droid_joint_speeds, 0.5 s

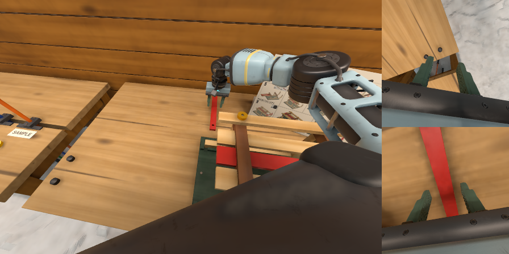R joints 119 33 -112 57 -78 72 51, 645 -328 39, 0 0 -100, 48 88 0, 56. L joints 142 71 -87 111 -73 111 -112, 420 384 313, 0 0 -100, -42 91 0, 44. Torso joints 379. Base. Head -20 52. Camera 195 -26 514, 58 -21 -79, -34 -94 0

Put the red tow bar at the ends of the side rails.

[-0.09, -0.04, 0.00, -0.08, -0.01, -0.06, -0.03, 0.49, 0.00, 0.00, 0.00, 0.00, 0.00, 0.00, 0.00, 0.60, 0.000, 0.000, 0.000, 0.000, 0.00, 0.00]
